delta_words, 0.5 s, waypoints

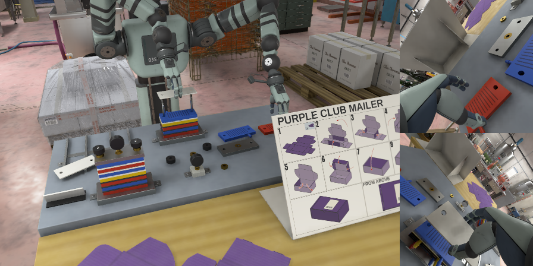R -107 460 1120, 1 100 1, 28 1 -96, 57, tips 12 5 104, 20 75 105, 5 75 105, -9 35 47. L 270 590 1152, -1 100 0, -29 -1 96, 68, tips 12 1 105, 20 -79 106, 6 -80 106, -8 -34 55. Base. Camera 648, -2 49 87, 100 4 0

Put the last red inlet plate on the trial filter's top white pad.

R left 1 up 1 cw 1 close 14t501509500i500495500m500496500r500500500 L right 4 down 2 tipaway 0t500501500i500500500m500500500r500500500 B500499500
